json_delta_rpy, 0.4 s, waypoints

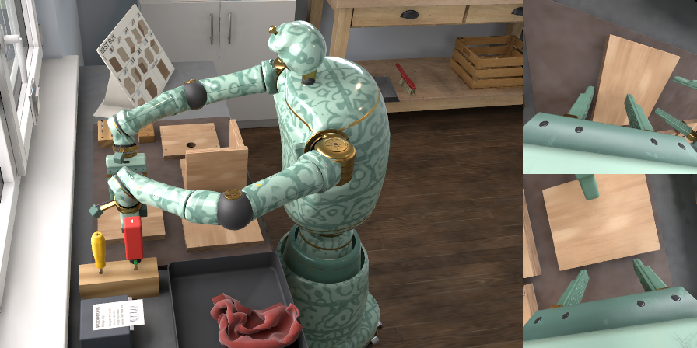R 626 7 46, 0 39 -92, 100 2 1, 80. L 623 161 55, 0 -31 -95, 2 -95 31, 56. Base. Camera 585 1482 1215, -19 -78 -59, -98 19 6

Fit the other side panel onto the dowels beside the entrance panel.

{"right": {"position": {"x": -0.7, "y": 0.3, "z": -11.6}}, "left": {"position": {"x": 0.1, "y": 0.0, "z": -10.9}, "rotation": {"roll": 0.0, "pitch": -0.1, "yaw": 0.0}}}
